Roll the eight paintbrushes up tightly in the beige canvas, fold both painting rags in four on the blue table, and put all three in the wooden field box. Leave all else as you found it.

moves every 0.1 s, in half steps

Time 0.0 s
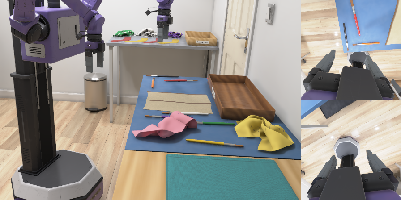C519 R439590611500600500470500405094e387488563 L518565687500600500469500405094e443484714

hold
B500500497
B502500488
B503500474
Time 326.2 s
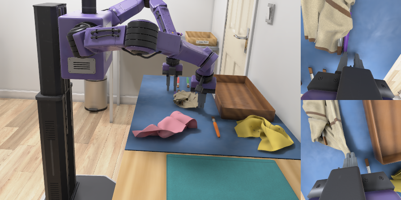C519 R554610558504595529599501485002e494532488 L529617628501600500400501508023e498509686

R476498457502508509500
R483498465502508506500
R488498474501506504500
R494500487501504504500
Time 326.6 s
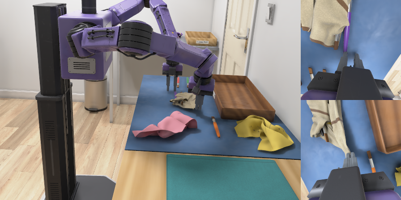C519 R551610552502595531598504481002e489532484 L529617628501600499400501508023e498509686

R498500494
hold
hold
hold
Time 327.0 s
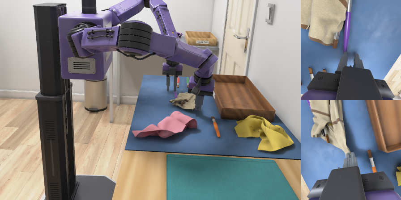C519 R551610552501595531598506480002e489532484 L529617628501600499400501508023e498509686

hold
hold
hold
hold
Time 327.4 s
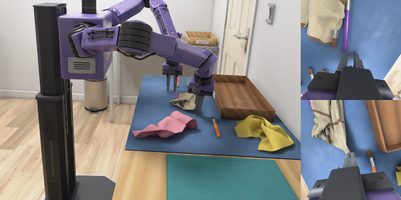C519 R551610552501595531598505480002e489532484 L529617628501600500400501508022e498509686

hold
L502504499500500500500
hold
hold
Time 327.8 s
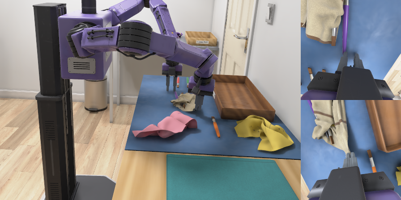C519 R551610552501595531598505480002e489532484 L529617628501600499400501508022e498509686

hold
hold
hold
L502494499500498500500
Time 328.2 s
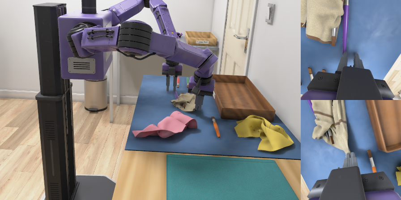C519 R551610552501595531598505480002e489532484 L529617627501600499400501508022e498509686

L503486495500496500500
L508480485500494500500
L514480477500492500503
L518488469500492500500
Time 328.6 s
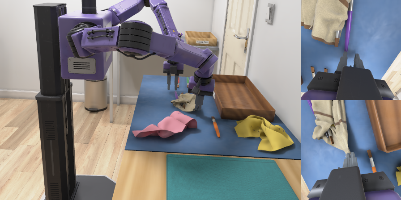C519 R551610552501595531598505480002e489532484 L530614625501600500400501504026e498508684

L519496464500492500500
L518510466500492500500
L518518471500492500500
L511524480
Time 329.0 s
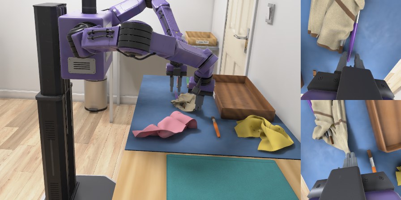C519 R551610552501595531598505480002e489532484 L534616620501600500400501500026e501509678

L508522488500494500500
L503516495
hold
hold
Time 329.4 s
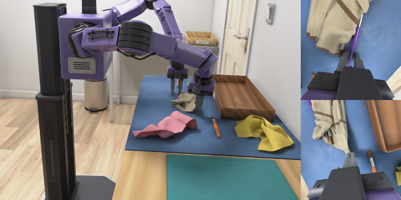C519 R551610552501595531598505480002e489532484 L534618618501600500400501498026e502511676

hold
hold
L498500501500500500496
hold
